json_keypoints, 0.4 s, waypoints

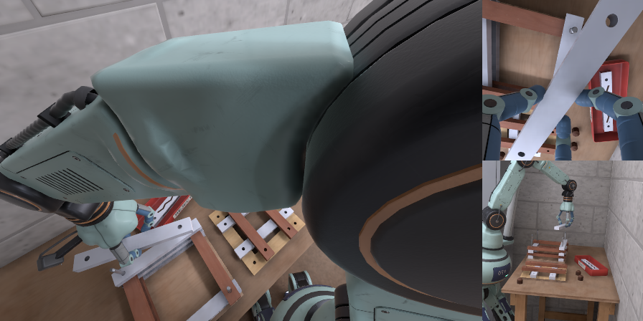R 219 392 239, -2 0 -100, 99 14 -2, 35, tips 0 -30 147, 19 13 145, -19 12 145. Base. Head -13 53. Camera 47 194 681, 59 -13 -80, -22 -98 0
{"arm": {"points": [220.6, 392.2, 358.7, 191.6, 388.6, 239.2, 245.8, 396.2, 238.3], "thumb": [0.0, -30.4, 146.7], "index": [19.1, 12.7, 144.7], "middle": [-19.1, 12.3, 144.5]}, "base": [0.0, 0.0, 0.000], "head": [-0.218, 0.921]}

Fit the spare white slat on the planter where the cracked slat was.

{"arm": {"points": [219.9, 392.5, 359.5, 198.9, 390.6, 239.8, 237.7, 396.1, 239.3], "thumb": [0.0, -18.7, 142.6], "index": [20.0, 4.8, 143.6], "middle": [-19.9, 4.4, 143.4]}, "base": [-9.0, -19.4, -0.001]}
